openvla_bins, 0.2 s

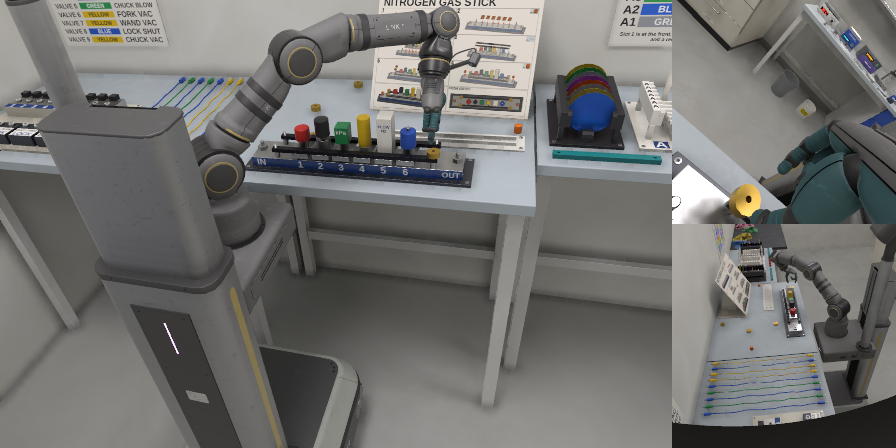R 206 -192 1092, 10 78 62, -34 61 -72, 24, tips 12 14 104, 13 65 106, 6 37 62. Base. Camera 1509, -9 -78 -62

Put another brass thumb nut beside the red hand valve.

127 127 129 128 128 128 77 128 128 128 128 128 128 128 128 128 124 120 128
